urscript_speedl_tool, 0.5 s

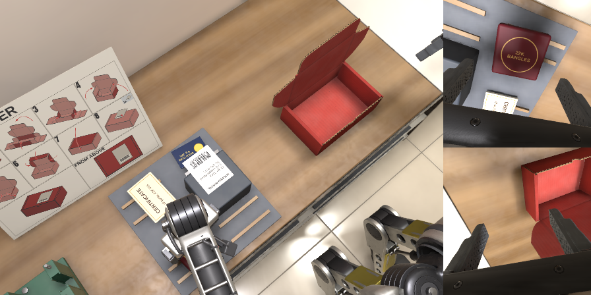R 498 858 614, -42 91 -2, -67 -33 -66, 79. L -52 941 183, 0 100 1, -69 1 -72, 107. Camera 1059, 1 92 39, 100 -1 0

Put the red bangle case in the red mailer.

speedl(in_tool([0.000, 0.000, -0.001, 0.00, 0.00, 0.00]), a=5) # right
rq_move(71) # right
speedl(in_tool([0.001, 0.001, 0.092, 0.00, 0.00, 0.00]), a=5) # left
rq_move(7) # left
